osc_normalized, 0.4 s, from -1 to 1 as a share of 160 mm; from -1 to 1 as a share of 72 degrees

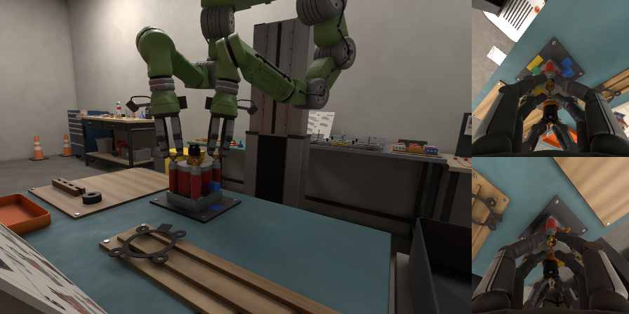R 470 -38 151, -10 10 -99, -71 -70 0, 12, tips 18 -14 146, 18 15 146, -18 14 146, -18 -14 146. L 388 44 152, 9 -10 -99, 72 69 0, 10, tips 19 13 146, 18 -13 147, -18 -14 147, -18 14 147. Base. Camera 889 427 263, -82 -53 -20, -55 84 3

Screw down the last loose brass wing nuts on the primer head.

[0.025, -0.024, 0.124, 0.039, 0.007, 0.141, 0.91, 0.000, 0.026, -0.006, 0.000, -0.041, -0.010, 0.000, -0.046, -0.005, 0.000, 0.031, -0.009, -0.013, 0.011, 0.114, -0.042, -0.010, 0.142, 1.00, -0.004, -0.023, -0.006, 0.000, 0.040, -0.016, 0.000, 0.045, -0.015, 0.000, -0.049, -0.015, 0.000, 0.000, 0.000]
